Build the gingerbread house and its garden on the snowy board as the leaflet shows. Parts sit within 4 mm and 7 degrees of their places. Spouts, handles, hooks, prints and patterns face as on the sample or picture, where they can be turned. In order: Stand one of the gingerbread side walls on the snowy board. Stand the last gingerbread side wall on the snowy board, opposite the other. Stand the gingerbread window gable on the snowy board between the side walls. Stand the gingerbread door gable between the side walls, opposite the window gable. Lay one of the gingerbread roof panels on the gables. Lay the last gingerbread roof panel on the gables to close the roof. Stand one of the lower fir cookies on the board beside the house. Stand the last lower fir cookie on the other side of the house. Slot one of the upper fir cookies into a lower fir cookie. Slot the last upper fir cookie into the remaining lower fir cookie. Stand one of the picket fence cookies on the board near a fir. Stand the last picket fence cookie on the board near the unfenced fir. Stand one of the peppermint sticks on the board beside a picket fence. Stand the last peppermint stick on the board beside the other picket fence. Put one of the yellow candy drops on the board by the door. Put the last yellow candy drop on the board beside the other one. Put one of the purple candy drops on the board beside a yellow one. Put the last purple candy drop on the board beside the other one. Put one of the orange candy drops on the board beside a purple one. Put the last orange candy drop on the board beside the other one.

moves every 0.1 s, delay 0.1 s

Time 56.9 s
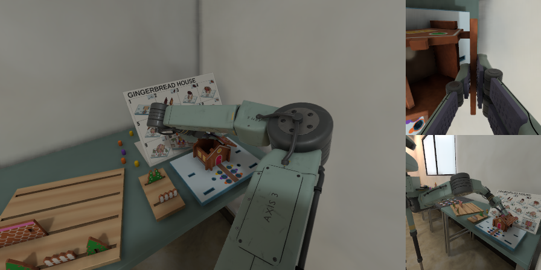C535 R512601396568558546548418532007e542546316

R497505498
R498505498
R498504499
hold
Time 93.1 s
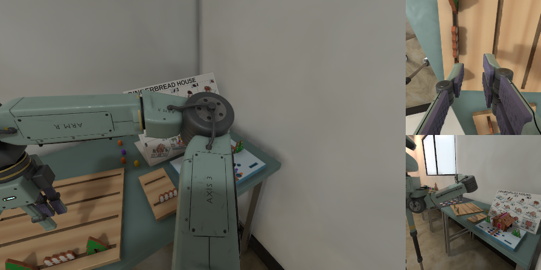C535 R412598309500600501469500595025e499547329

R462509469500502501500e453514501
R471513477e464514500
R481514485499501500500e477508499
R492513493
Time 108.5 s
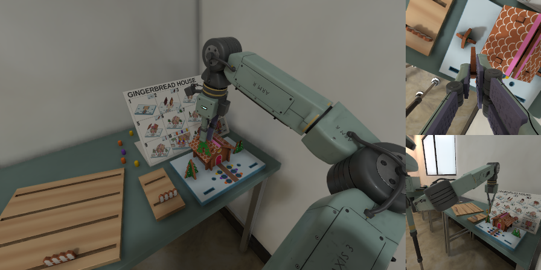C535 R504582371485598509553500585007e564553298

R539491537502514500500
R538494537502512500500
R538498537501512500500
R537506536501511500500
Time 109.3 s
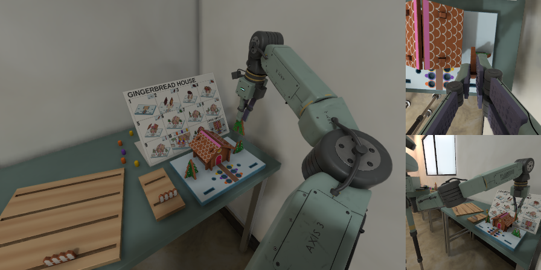C535 R537584401487598516579500561007e557554307

R502523504501503500500
R500513501
R499505500
hold
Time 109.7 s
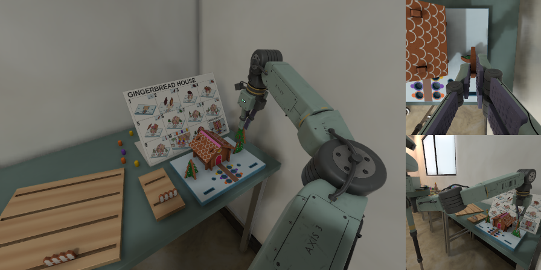C535 R540594404488598518583500556007e559559307

hold
hold
R499500500499500500500
R499500501498500499500
R499502501
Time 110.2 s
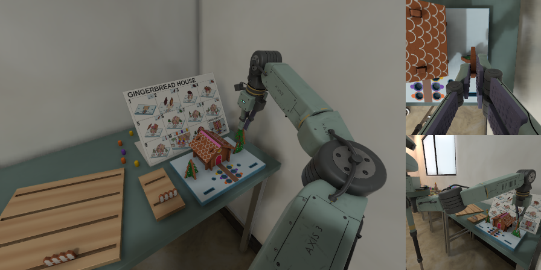C535 R539594403488598517583500556007e559559307

R500505500
R500509500
R500510500
R500511500
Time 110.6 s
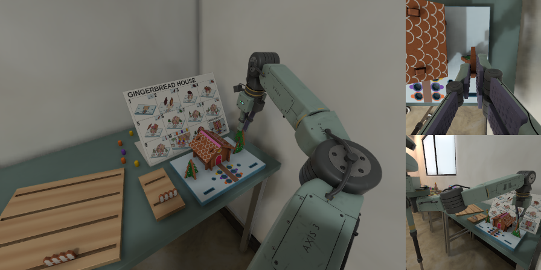C535 R539596404489598516583500556007e558560308

R500512500
R500511500
R500509500
R500509500
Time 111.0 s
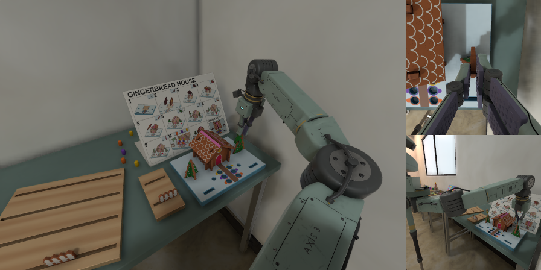C535 R539601404489598516583500556007e560563307

R500510500
R500511500
R500512500
R500510500
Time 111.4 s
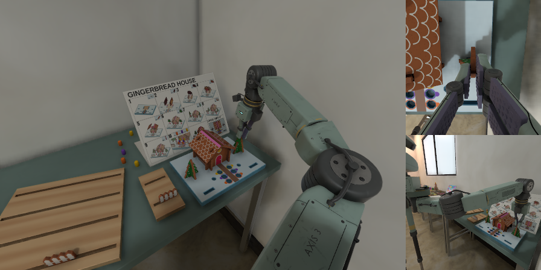C535 R539606404489598516583500556007e560565307

R500507500
hold
hold
R500501500500500500518
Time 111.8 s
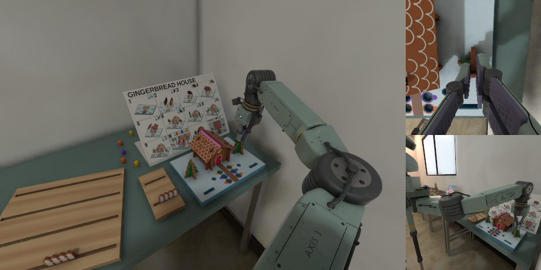C535 R539609404489598516583500556007e561566307

hold
hold
hold
hold
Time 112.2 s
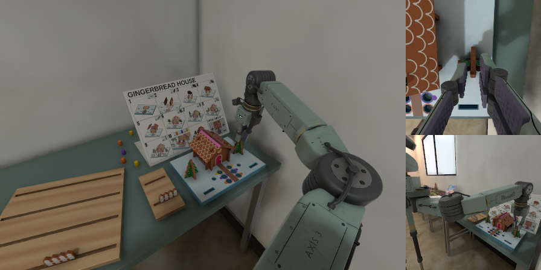C535 R539609404489598516583500556020e561566306

hold
R500499500
R500492500
R499483499
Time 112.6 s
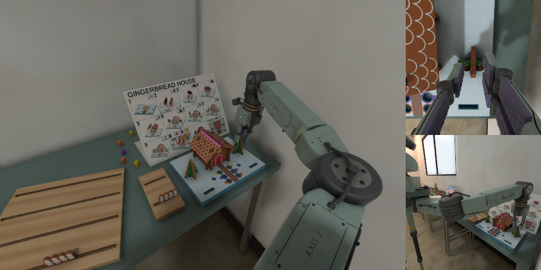C535 R539609404489598516583500556025e561566307

R496471496500498500500
R490462492500496499500
R478467482500494498500
R466479472499491498500
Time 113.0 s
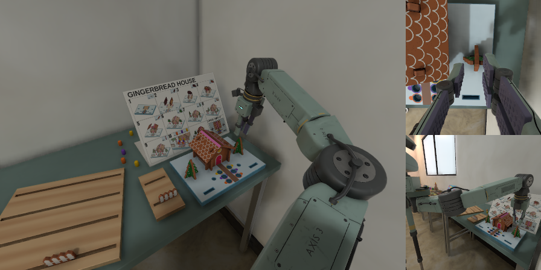C535 R537597402489598516581499559025e560560306

R460489466499490498500
R460497464499490498500
R459502462499488497500
R458505462499487497500
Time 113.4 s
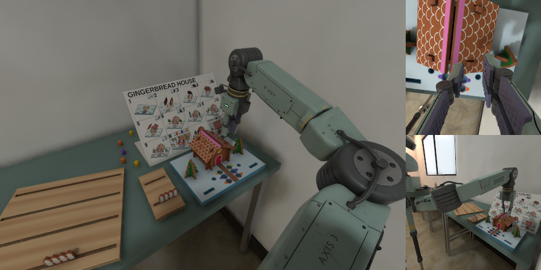C535 R521591389491599514572497569025e563556301

R459507464499487498500
R459508464498487498500
R459508464498487498500
R458509463498486498500
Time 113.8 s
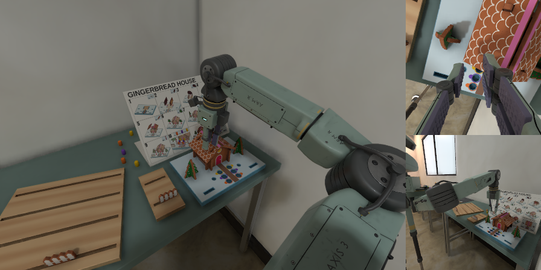C535 R504594373493599512557494582025e564555299

R459509463498485498500
R460509463498485498500
R459508462499486498500e490502513
R459508464499486498500e487501515
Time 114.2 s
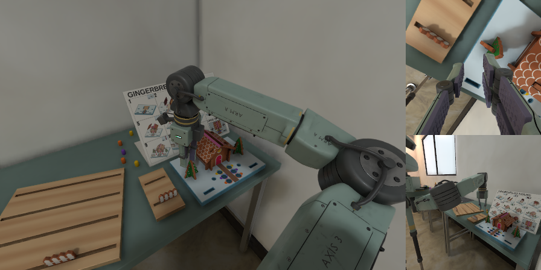C535 R486597357495599509538494592025e562554301

R459508464498486499500
R459508464498486499500
R459507464498486498500
R458507464498485498500
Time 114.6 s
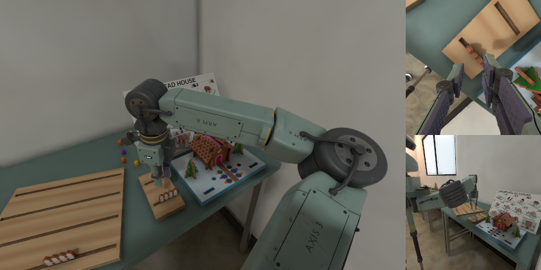C535 R468601341496600506518495598025e555553308

R457506464498486499500
R457505465498487499500
R456504466498487499500
R456504467498488499500
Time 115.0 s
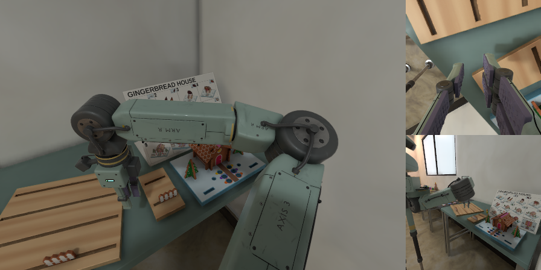C535 R449603326498600504497496600025e540550318

R457504469498489499500
R455504469498490500500e449500518
R455505469498491500500e446513520
R455507470499491500500e445515517
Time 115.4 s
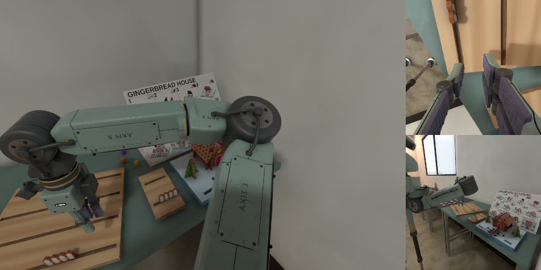C535 R430605312500600501480499598025e519548327

R465511477499494500500e457509509
R474514483
R486514491500499501500
R495511497
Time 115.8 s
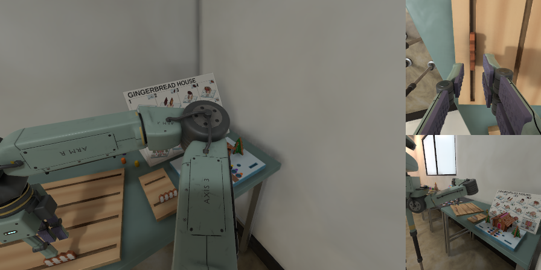C535 R414610302501600499471501596025e499553332

R500506500
hold
hold
hold
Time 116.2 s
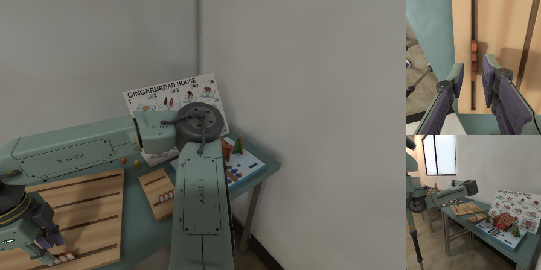C535 R413613301500600499471501596025e498554332

R500505501
R500512502499500500500
R500519501
R500522500
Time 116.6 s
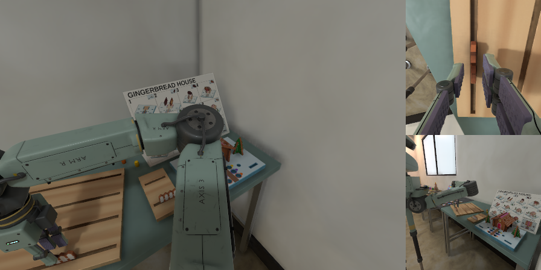C535 R413616301500600499471501596025e498555333

R500516500
R500508500
R500504500
R500501500
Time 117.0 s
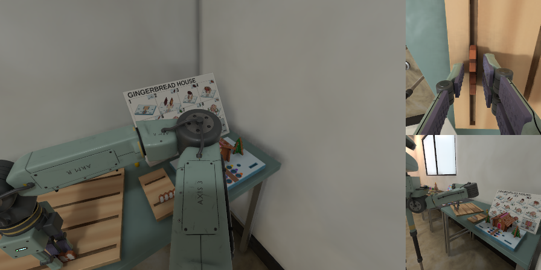C535 R413622301500600498471501596025e498558333

hold
hold
R500500500500500500475
hold
hold
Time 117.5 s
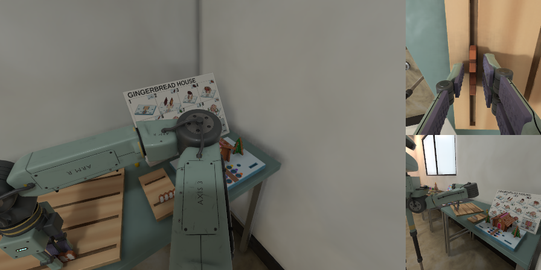C535 R413623301500600499471501596024e498559333

hold
hold
hold
hold
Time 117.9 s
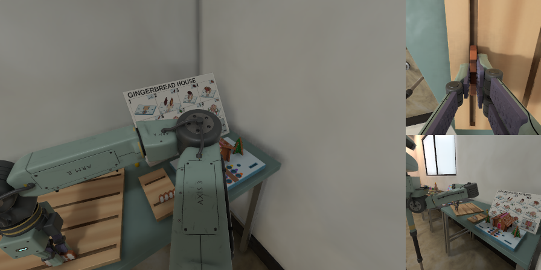C535 R413623301500600498471501596007e498559333

hold
R500499500
R500492500
R502484501
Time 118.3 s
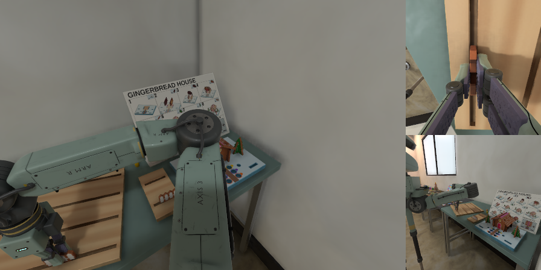C535 R413622301500600498471501596007e498558333

R508474505500499500500
R517470510
R531474518500498499500
R542485523500496499500
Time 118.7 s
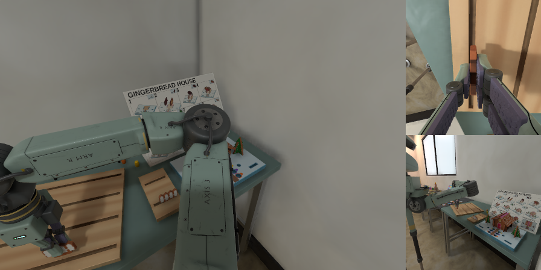C535 R417612303499600499470501595007e503554332

R547493526500495500500
R548497527500496500500
R549498528500496499500
R549499528500495499500
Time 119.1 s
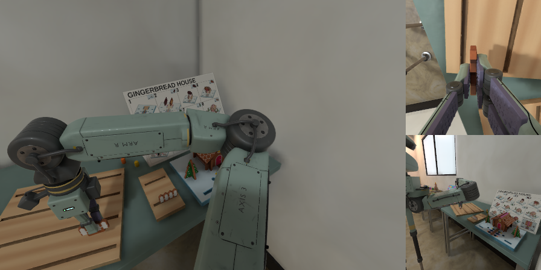C535 R436608314499600499464501593007e525557328

R548499527500495499500
R548499527500495499500e545502473
R549499528501495500500e541499470
R548499527501495500500e538496468
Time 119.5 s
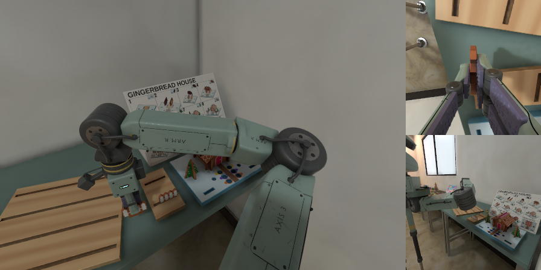C535 R458607326500600498457501590007e547561318

R548499528500495500500e534493467
R548499528500495499500e528500472
R549500528501495499500e525505474
R547501527501496500500e521494472
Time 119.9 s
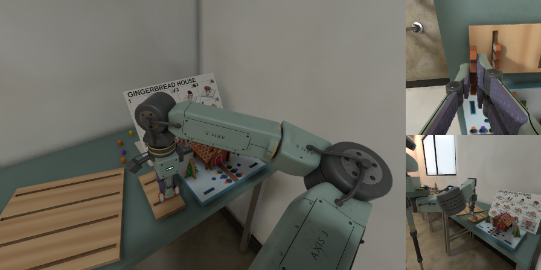C535 R479606338499600499451501587007e562560304

R548504527501496500500e518495474
R545508525501496499500
R537516520500497499500
R523520513500498499500
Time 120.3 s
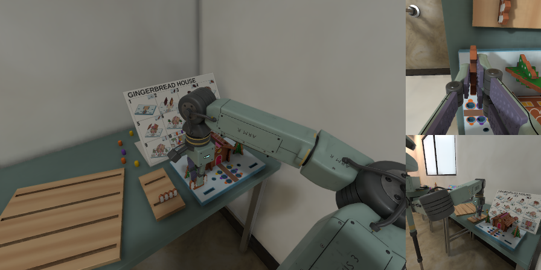C535 R499609349499600499445500584007e570561294

R511519507
R503514502501499500500
R499508500
R499503500
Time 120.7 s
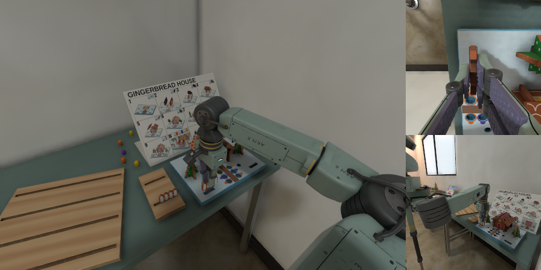C535 R506616353500600499444500583007e572566292

hold
hold
R499502499
R499504499
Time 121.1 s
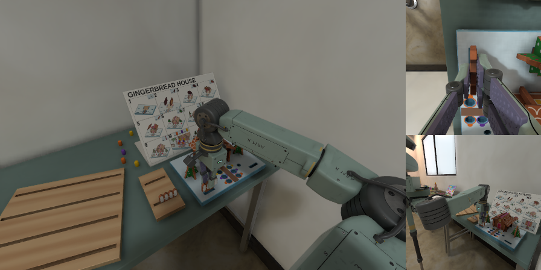C535 R506617353499600500443500582007e572567292

R500506499
R500506500
R500506500
R500506500
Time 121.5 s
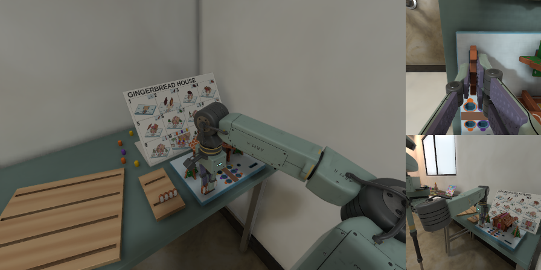C535 R506620352499600500443500582007e572568292

R500506500
R500505500
hold
hold
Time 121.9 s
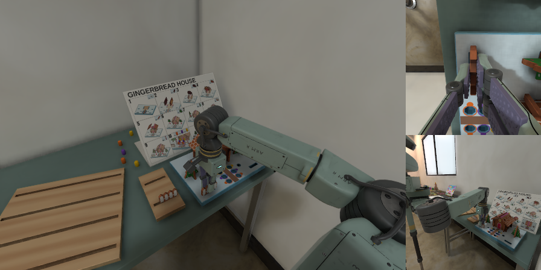C535 R506622352499600500443500582007e573569292

R500501500500500500518
hold
hold
hold
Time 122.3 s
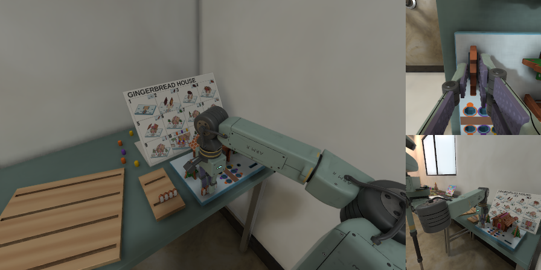C535 R506622352499600500443500582018e573569292

hold
hold
R500498500
R500493500
R499486500
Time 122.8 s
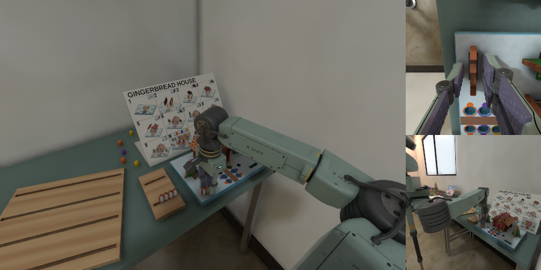C535 R506622352499600500443500582025e573569292

R497478500500501500500
R493473499
R480478496500502499500
R466487493500502499500
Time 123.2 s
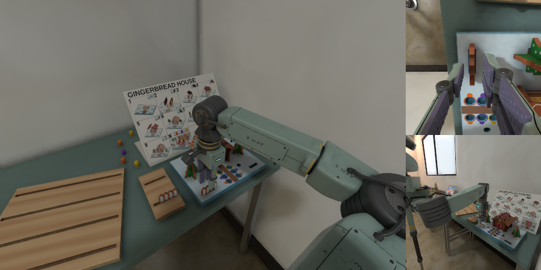C535 R504613352499600500444500583025e571564293

R457494492500503500500
R454496491500503501500
R455497491500503500500
R457499491500503500500
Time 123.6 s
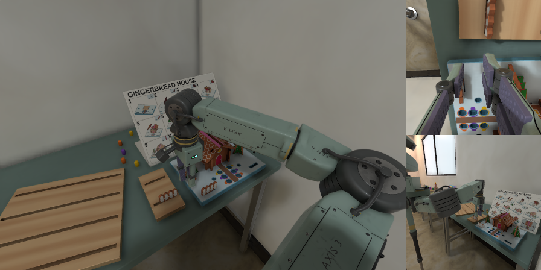C535 R487609349500600500448500585025e563559302

R467504493
R480509496500501501500
R492511499500501501500
R498510499
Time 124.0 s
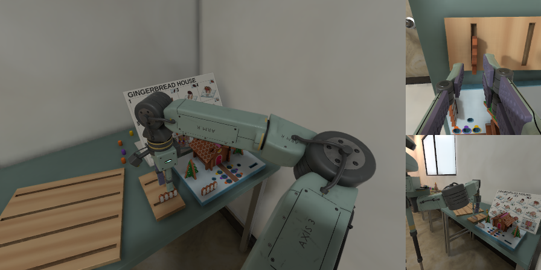C535 R473610346500600500450500587025e555557310

R500506500
hold
hold
R500500500
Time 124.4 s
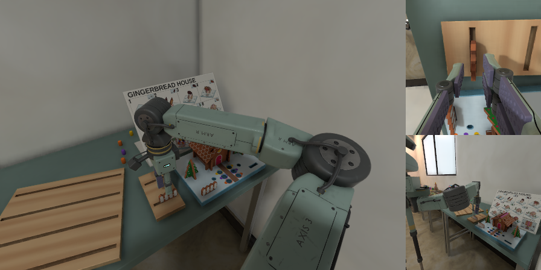C535 R472613346500600500451500587025e555559310

R500501500
R500505500
R500511500
R500517500
R500520500
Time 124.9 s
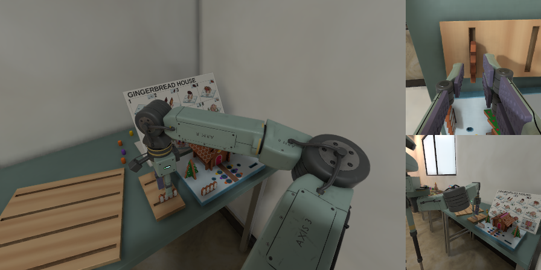C535 R472616346500600500451500587025e555560310

R500516500
R500509500
hold
R500501500
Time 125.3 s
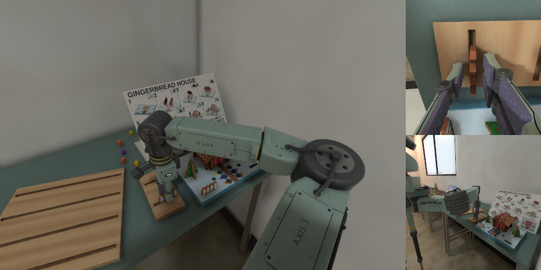C535 R472622346500600500451500587025e556563311

hold
hold
R500500500499499500475
hold
R500500500500500500500
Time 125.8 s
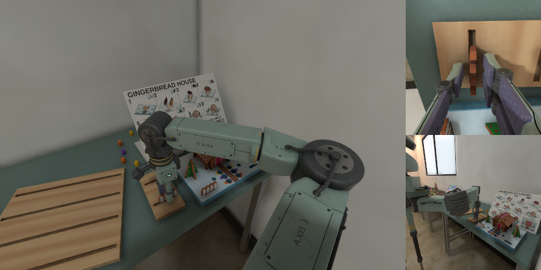C535 R472623346500600500450500587025e556563311

hold
hold
hold
hold
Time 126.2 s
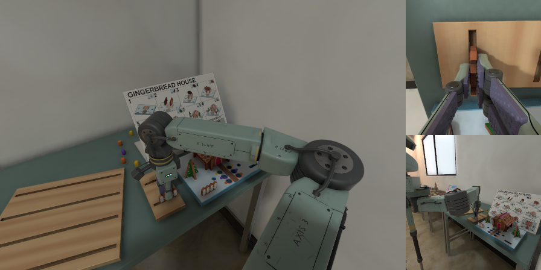C535 R472623346500600500450500587007e556563311

hold
hold
hold
R500496500
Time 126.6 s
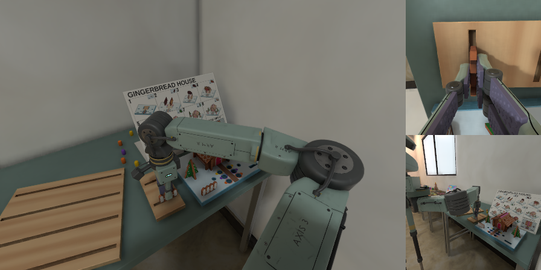C535 R472623346500600500450500587007e556563311

R500489500
R504480502
R510471505
R520470510
